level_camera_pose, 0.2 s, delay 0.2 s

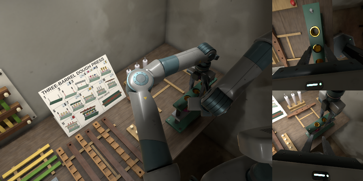R 223 716 533, 3 82 56, 100 0 -5, 39. L 268 826 710, 0 100 0, 67 0 -74, 54. Base. Camera 997, -5 75 66, 100 6 0
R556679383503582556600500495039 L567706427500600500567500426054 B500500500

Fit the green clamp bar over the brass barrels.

L567709427500600500567500426043
